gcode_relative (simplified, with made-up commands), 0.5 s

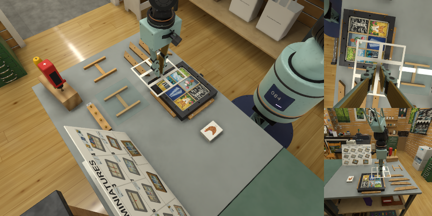R 619 -381 924, 2 -2 -100, 100 1 2, 11. Base. Camera 972 73 1583, -32 -39 -86, -78 62 1

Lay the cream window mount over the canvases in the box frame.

G91 G1 X-54.8 Y79.4 Z-25.9 A-0.3 B0.3 C0.0 S7.3
